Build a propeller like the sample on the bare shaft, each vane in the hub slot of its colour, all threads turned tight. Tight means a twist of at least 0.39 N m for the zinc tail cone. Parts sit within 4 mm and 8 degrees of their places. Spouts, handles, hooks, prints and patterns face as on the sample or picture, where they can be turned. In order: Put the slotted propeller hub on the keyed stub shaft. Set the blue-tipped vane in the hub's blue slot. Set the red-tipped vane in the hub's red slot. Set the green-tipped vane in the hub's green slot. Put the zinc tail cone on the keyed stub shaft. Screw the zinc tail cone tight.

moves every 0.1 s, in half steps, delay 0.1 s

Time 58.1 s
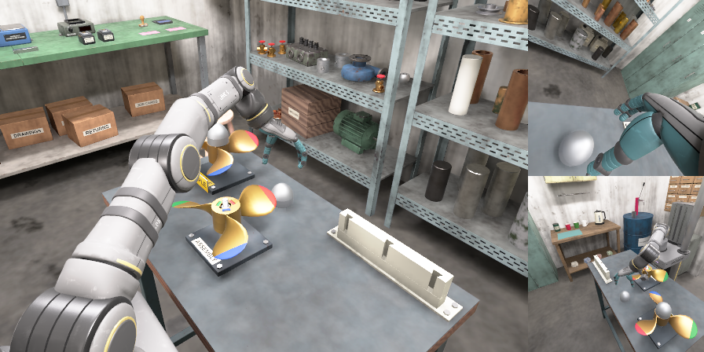C532 R512615450499600500599501486074t512496605i518583605m504582606e463573376

R500556500
R501532499
hold
R501502499
hold
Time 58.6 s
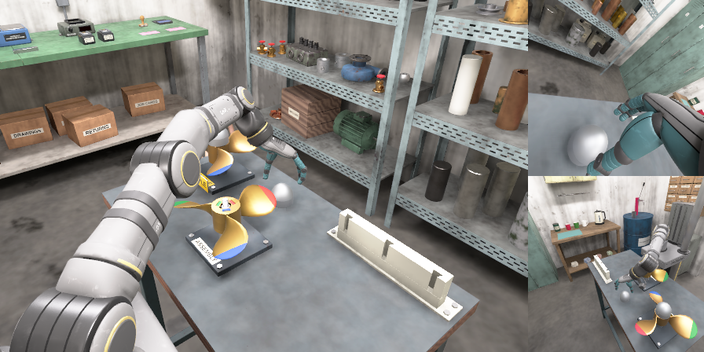C532 R512626450500600500598500482074t512496605i518583605m504582606e463576377

hold
R501506499
R501518499
R500538497
R499552499t500501500i500497500m500498500
R500556497t501502500i499498500m500500499
R501552499t501513502i499491502m500496500
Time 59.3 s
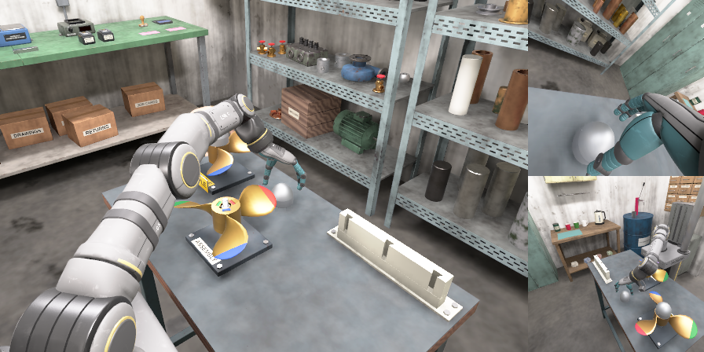C532 R512632450500600500598500482073t512496605i518582605m504582606e463578377

R501538499t500502500i500499500m500498500
R501524499t500508501i500493500m500496500
R501510499t500494499i500504499m499500500
Rt500501500i500500499m500498500
R501500499t501514499i500492500m500494499
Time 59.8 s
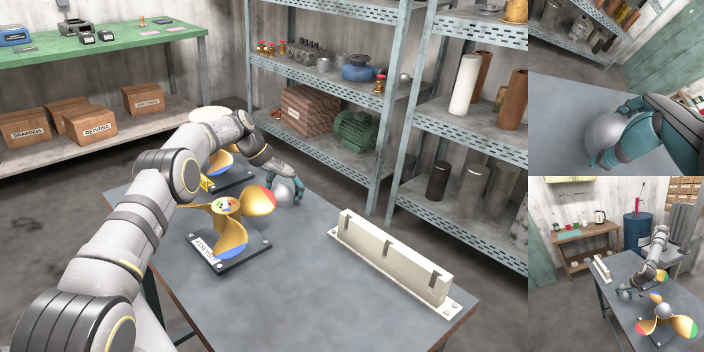C532 R512640450500600500598500482061t513503606i518576606m504578605e463580378

Rt501520499i500487500m500492499
Rt500492499i500500499m500499500
Ri500502500m500500501
Rt500508499i500493500m500496500
Rt501527497i500483499m500490499
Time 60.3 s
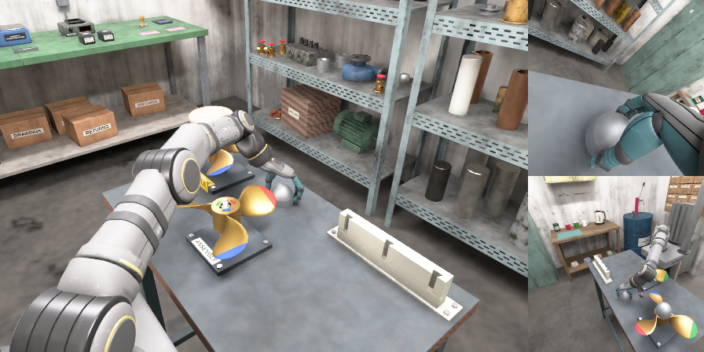C532 R512640450500600500598500482060t513501606i518574605m503574605e463581378

Rt502537494i499477497m500487498
hold
Rt502533492i499476495m500487497
hold
hold
Rm501488498
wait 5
R500496497
hold
hold
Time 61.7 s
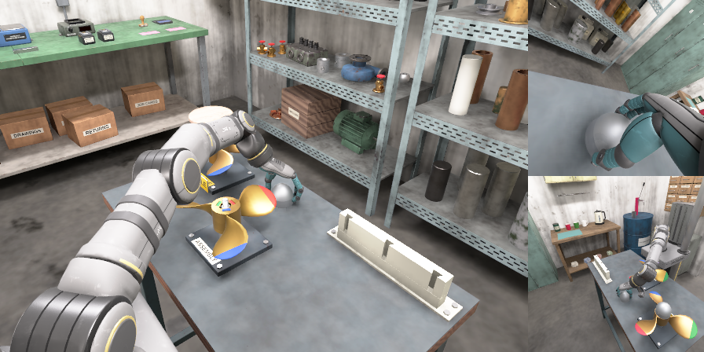C532 R512640450500600500598500482050t513507605i518569605m503570605e463581378

hold
R500482497
R500466497
R500432497
R500402497501498499500
R497376494500482500500
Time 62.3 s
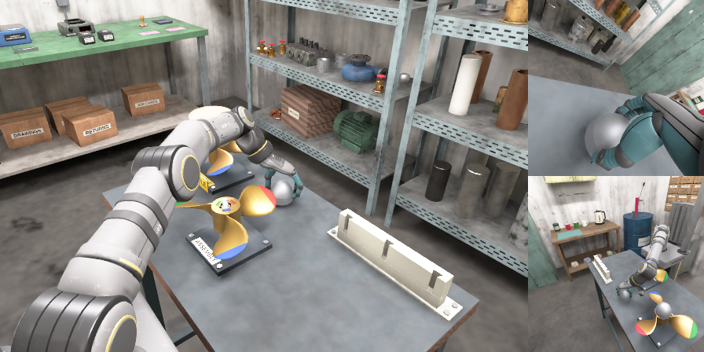C532 R512636450500600500598500483050t513507605i518569605m503570605e462578378

R493370487500460500500
R487374479500428500500
R480388469501402501500
R470416462501386501500
R467444456501380501500
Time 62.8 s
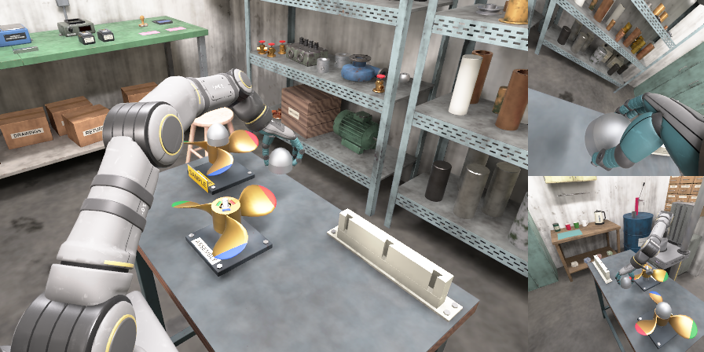C532 R510612448500600500598500520050t513507605i518569605m503570605e460554366

R463470452501378499500
R463482452501376499500
R464488451501376499500
R466488452501378501500
R467488454501378501500
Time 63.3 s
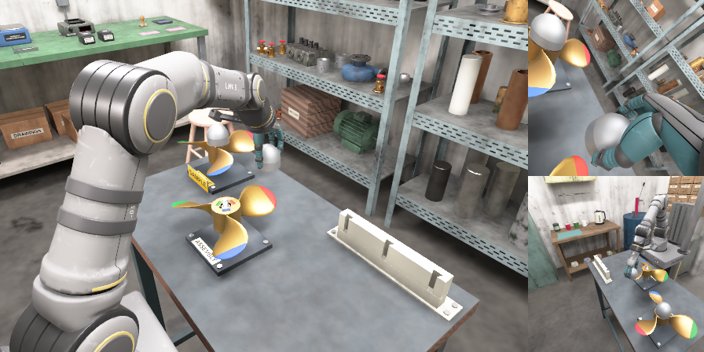C532 R503606439500600499550501586050t513507605i518569605m503570605e466537343

R466486455503376503500e580520461
R463486455501374504500
R463486452501372504500
R463486452501372504500
R464488451501374504500
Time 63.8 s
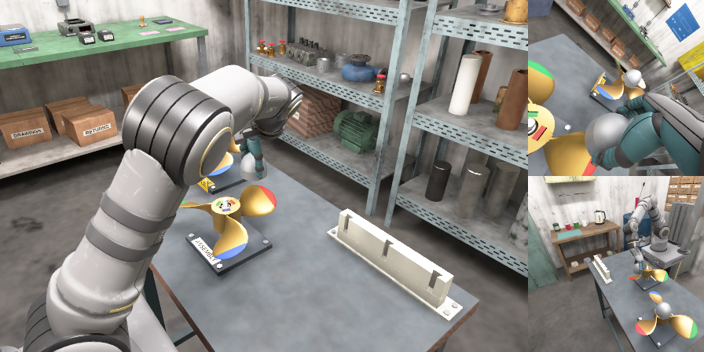C532 R494606428502600499451502587050t513507605i518569605m503570605e481541335

R464490451499374504500
R464492451499376504500
R463492449497376503500
R464492451499378501500
R469498455499390501500
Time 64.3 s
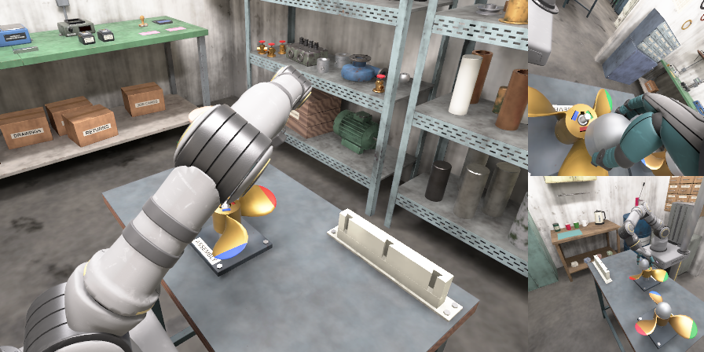C532 R486605417501600500400501510050t513507605i518569605m503570605e490551343

R473504462497408503500
R483508475497440503500
R490508485499468501500
hold
hold
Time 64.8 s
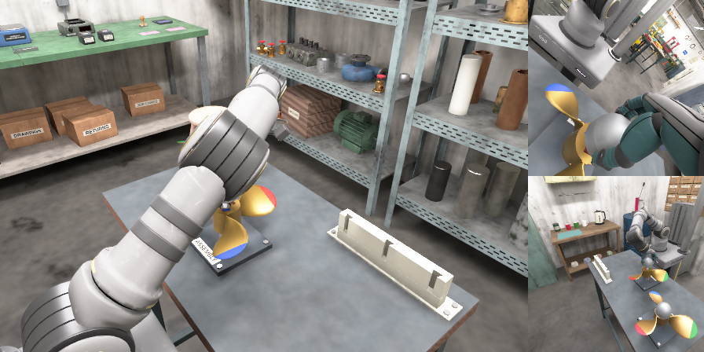C532 R480608410500600500414500450050t513507605i518569605m503570605e489555349

R500494497
hold
R501494499
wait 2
R501496499500498503500
R501500499501498504500
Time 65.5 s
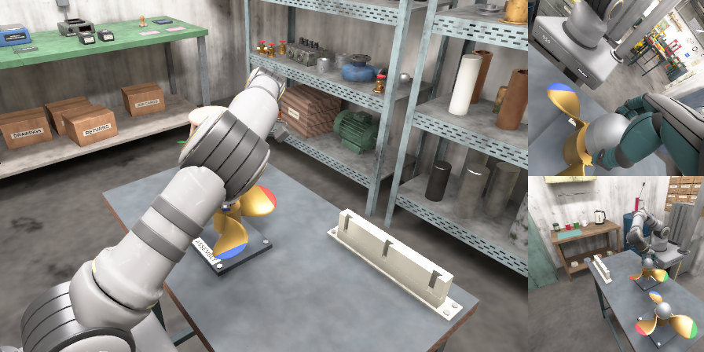C532 R480608410500600500414500449050t513507605i518569605m503570605e489555349

R501506499501500504500
R501506499
R500506497
R500506497
R500506497
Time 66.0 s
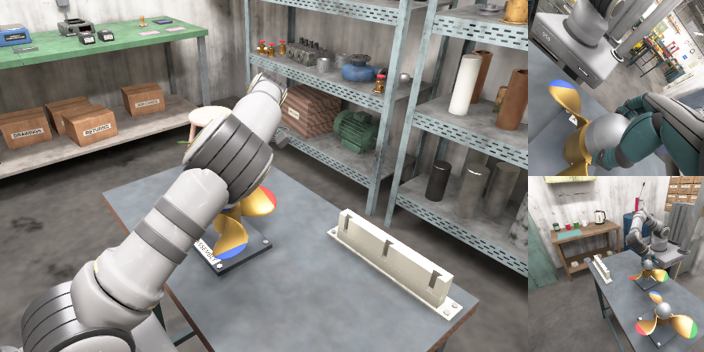C532 R480611410498600500414499448050t513507605i518569605m503570605e490556350

R501506499
R501492499
R501492499
hold
hold
hold
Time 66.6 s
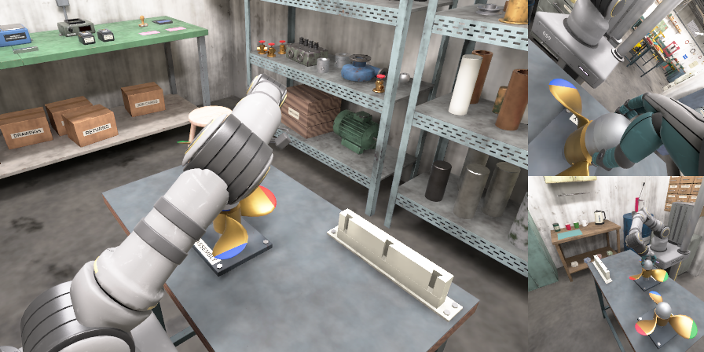C532 R480611410498600500414499448050t513507605i518569605m503570605e490556350

hold
Rt502532494i498480496m501489497
Rt501529495i498482497m501490497e482484504
Rt501527496i499483497m501491498e465474510
Rt501525497i499484498e452468514
Re451472516
Rt501524497i499485498m501492498e452476517
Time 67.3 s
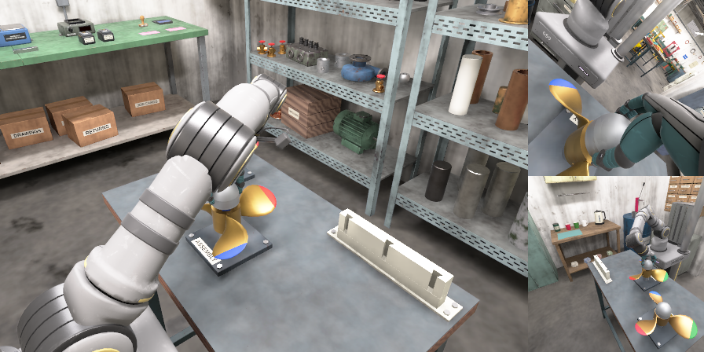C532 R480611410498600500414499448051t513506605i517570605m504570605e485553351

Re452480517
Rt501523497e452484520
Re452488520
Re455492520
Re456496522
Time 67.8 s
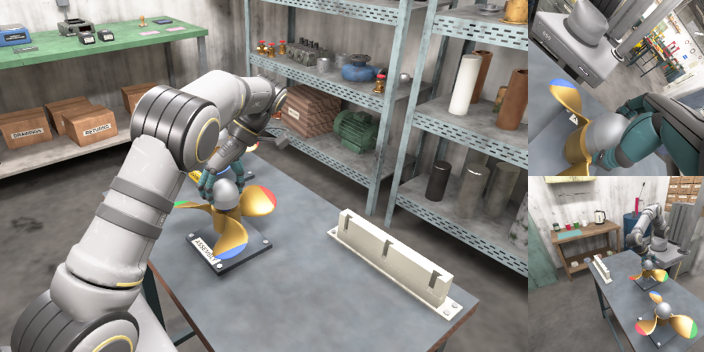C532 R480611410498600501414499448051t513506605i517570605m504570605e475549355

Re456498522
Re456502522
Re458504523
Re458508523
R503494497500510500500e466504514
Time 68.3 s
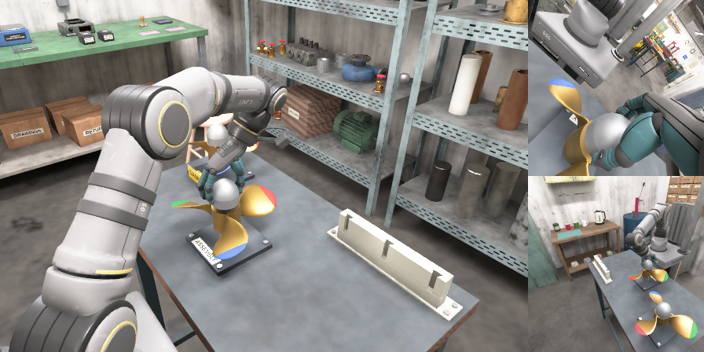C532 R480611410498600501414499448051t513506605i517570605m504570605e465549360

R503494497500538500500
R503494497500572500500
R501494499500604500500
R501494499501626501500
R501494499501638501500e471438418
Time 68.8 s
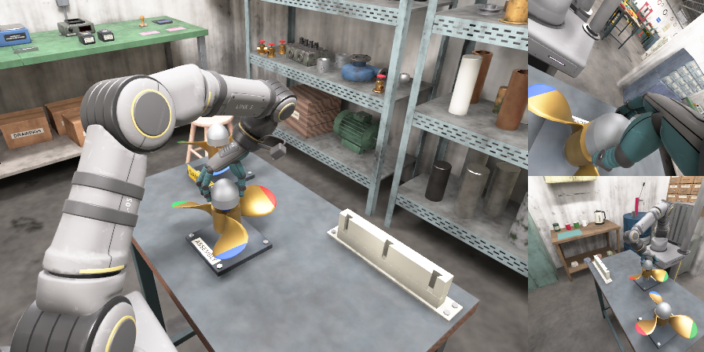C532 R480611411499600501400499492051t513506605i518570605m504570605e460545357

R503494497501642501500
R503494497500642500500
R503494497500640500500
R503494497501636501500
R503496494501628501500t502522497i499485498m500491498
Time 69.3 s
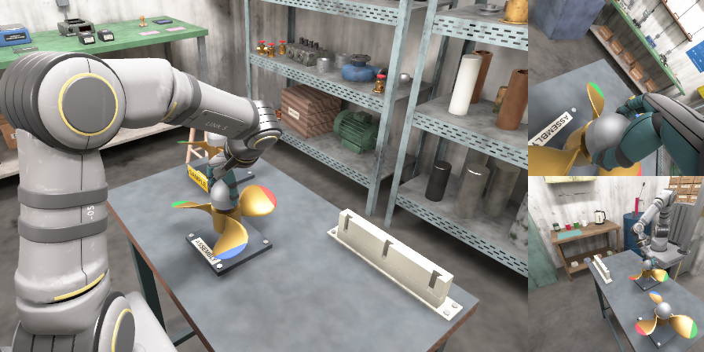C532 R480611411501600501446500584051t512507605i518570605m504571605e454532336

R503496494500606500500
R504494496501584499500t502520498i499484498
R503494497501568499500
R503494497501564499500
R500494497501562499500
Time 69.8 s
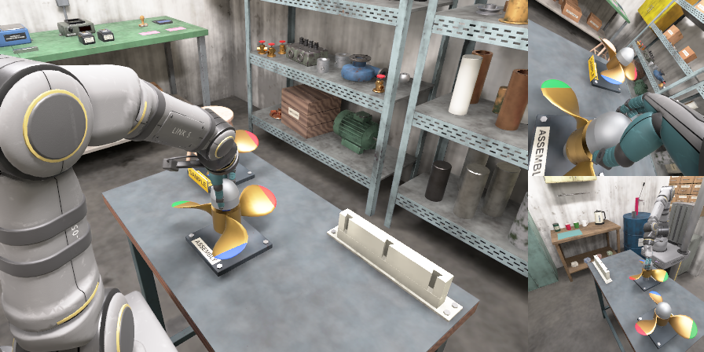C532 R480611411501600501516499599051t513508605i518572605m504572605e452529319

R500494497500564497500
R500494497499564499500
R503494497499566499500
R503494497500578497500
R503494497500602497500
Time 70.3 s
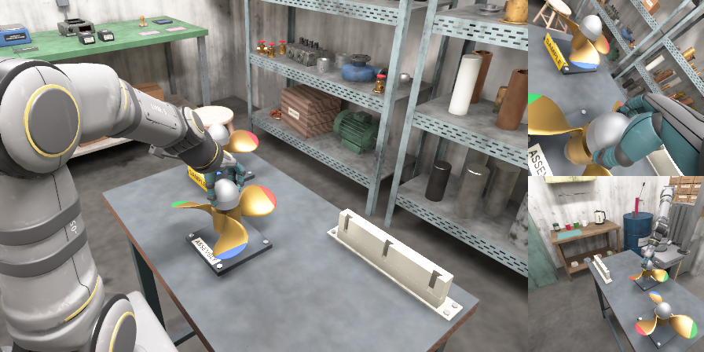C532 R480611411501600500557500582051t513508605i518572605m504572605e450529319

R503494497499626496500
R503494497499638496500
R503494497497642497500
R501494496499642499500
R501494496499642499500t498520497
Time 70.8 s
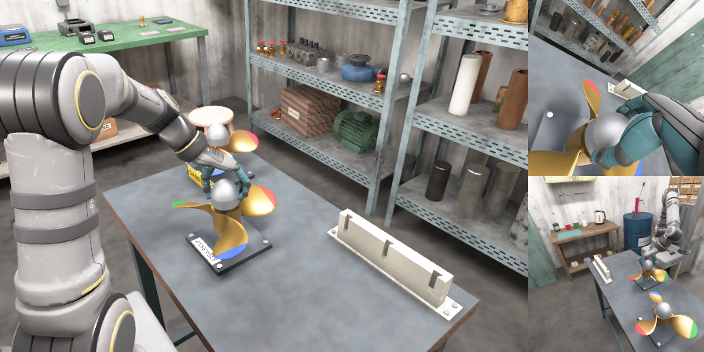C532 R481611411500600499600500505051t515507605i518571605m504571605e450532336

R501496496499642499500
R501496496499634499500
R500494497497614500500
R499500496497570500500t499512499i500492499m500496499
R500500497500506500500t501501500i500499500m500499500
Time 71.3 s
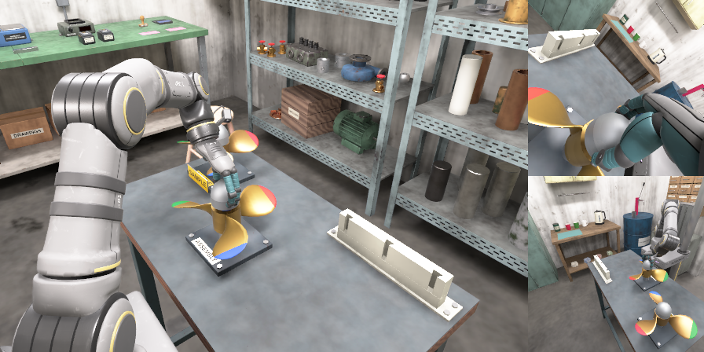C532 R481612411499600498549499413051t513506605i518570605m504570605e452544357

R500498497500444500500t501499500i500501500m500501500
R500498497500396500500t501499500i500502500m500502500
R500498500501370499500t499499500i500503500m500503500
R500498500501360499500t499498500i500503500m500503500
R500498500503358500500t499498500i500503500m500503500
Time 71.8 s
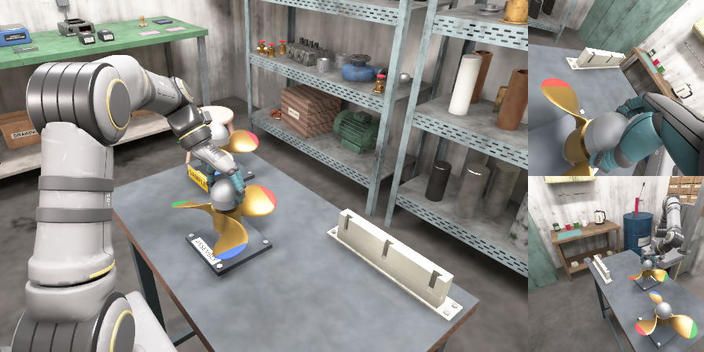C532 R481612411500600498587499452057t515503605i518573605m504573605e450539350

R499498499501358501500i500503500m500503500
R500498497501358501500t499500500m500503500
R500498497500358500500
R499498499500370500500t499500500
R500498500501394501500
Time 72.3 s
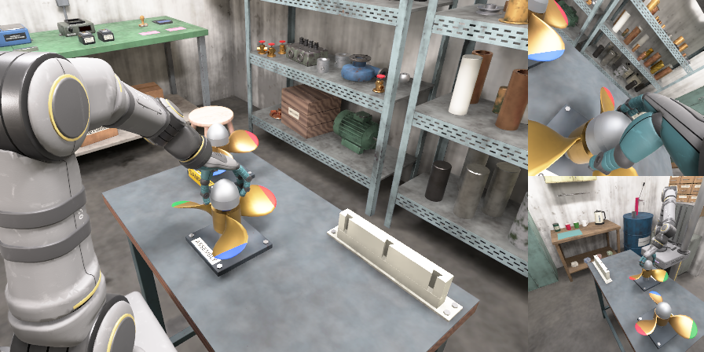C532 R480612410501600499583500555062t513502605i518576605m504577605e450530327

R503498500501416501500
R504498501501430501500
R503498500503434500500
R503498500501434499500
R504498499501434499500
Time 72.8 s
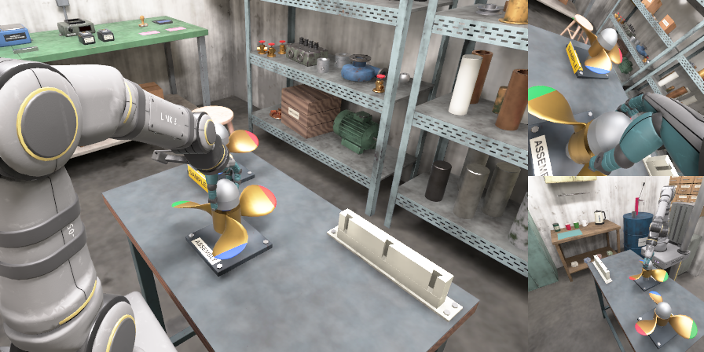C532 R480612410500600500536500593062t513502605i518577605m504577605e450529319

R503498500500432500500
R501498501501430501500
R500498500501412501500
R500498500501388501500
R501498501503366500500
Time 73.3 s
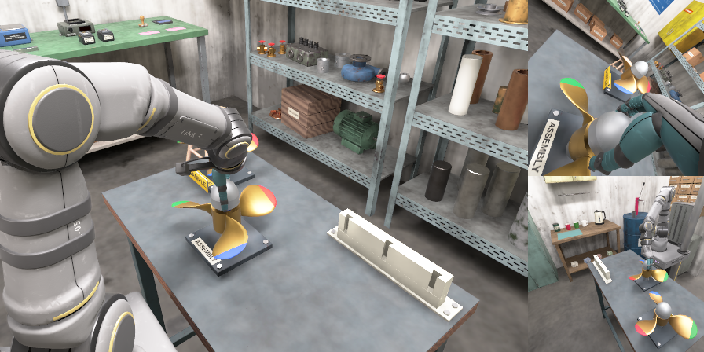C532 R480612410500600499479501598062t513502605i518577605m504577605e453529324

R501498501503358500500e526536616
R503500500501356501500
R503500497500356500500t500501500i500498500m500498501
R501500496499358501500t500504500i500495500m500495501
R501500496499360501500i500495500m500495500
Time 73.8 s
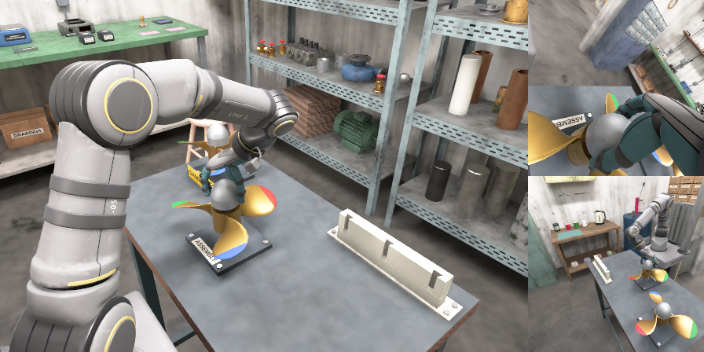C532 R480611410501600501404501528061t513502605i518576605m504576605e459537347

R503500497499374501500t500504500i500495500m500495500
R501498499499394501500t499499500i500495500m500495500e503546551
R501498499500432500500i500495500m499500500
R501498499500466500500t499507500m500498500
Rt500518499i500492500m500496499
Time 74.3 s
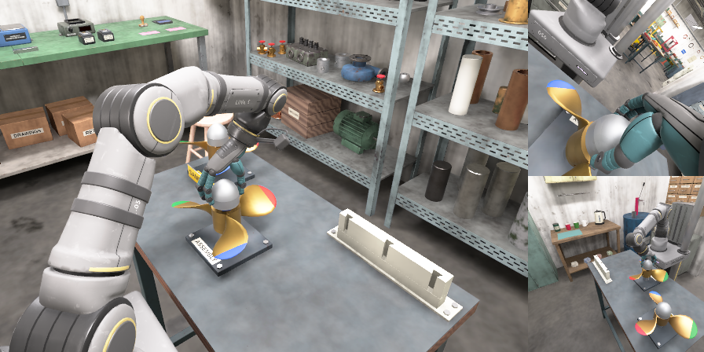C532 R480611410500600500413500450055t513503605i518570605m503571606e462548360

Rt501526497i499486499m500492499
hold
R499498499500502500500t501525496i499484497m500491498
R499498499500524500500
R499498499501552501500
R500498500501590501500i500485498
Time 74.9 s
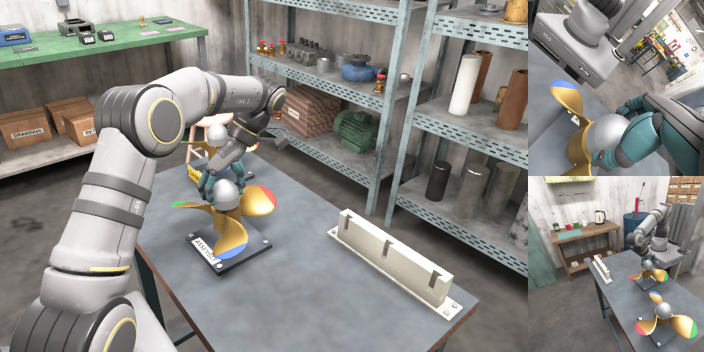C532 R481612410500600500413500451050t513506605i518569605m503570605e462548361

R500498500500618500500
R500498500500636500500e474442427
R500498500500640500500
R501498499500642500500
R503498500500642500500
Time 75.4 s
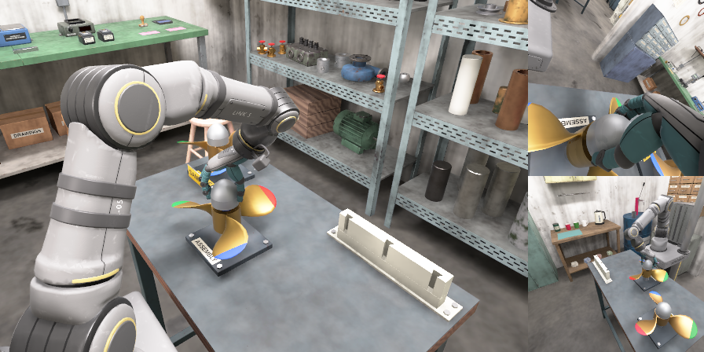C532 R480612410500600500406500534050t513507605i518569605m503570605e459538348

R503498500500642500500
R504498499500640500500
R506498497500620500500
R506498497501596499500
R506498497501576499500t502522497i499482498m501489499
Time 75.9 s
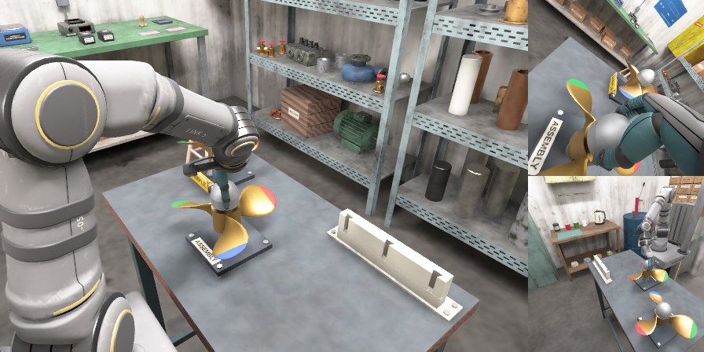C532 R480612410500600499484501599050t512508604i518571605m503572605e453529325

R504498499501568499500
R503498497500564500500
R503498497499564499500
R503500497499564499500
R504500499499566499500
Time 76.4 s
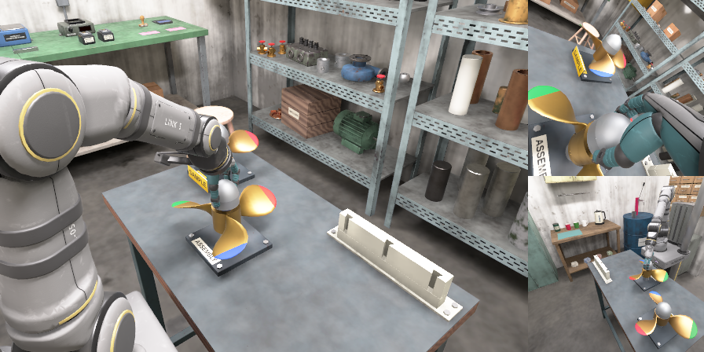C532 R480612411499600500538500593050t513509605i519572605m504573605e451529319

R506500497499574499500
R506500497497594497500
R506498497497618497500
R506498497497634497500
R507498496497640497500
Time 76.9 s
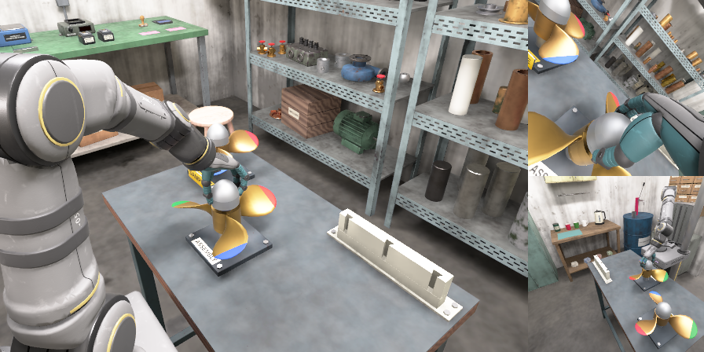C532 R480612411499600500586501552050t514509605i519572605m504572605e450529325

R506498494497642497500e495536613
R503500494497644500500
R503500494497644500500
R503500494497638500500
R500498494497622500500
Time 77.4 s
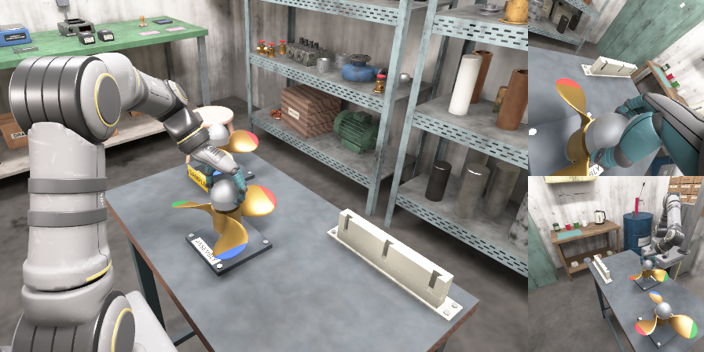C532 R481612411500600501586501448050t515507605i519570605m504570606e450537348

R500498494497590500500t499517498i499489499m500494499
R500498497497526500500t500505500i500497500m500498500
R500498497499464501500t500499500i500501500m500501500
R500498497499408501500i500502500m500502500
R501498499500378500500t499499500i500502500m500503500
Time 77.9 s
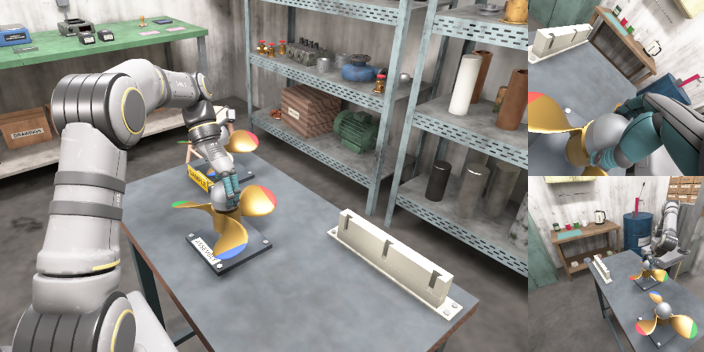C532 R481612411500600500547500412052t516505605i519570606m504570606e451543357

R500498500499360499500t499499500i500503500m500503500
R500498500499356499500t498497500i500505500m500505500
R499498499499356499500t497497500
R499498499500358500500t497499500i499503500
R499500499500358500500
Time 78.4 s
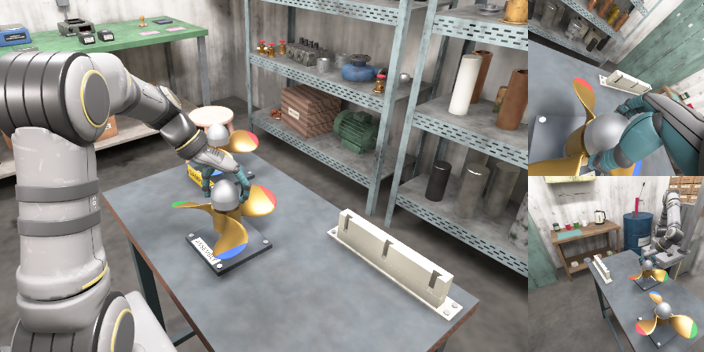C532 R481612411500600499599500487060t515502605i519575606m504575606e449532337

R499500499501364501500
R501500499501386501500
R503498500503410500500
R504498501503428500500
R503498500501434499500
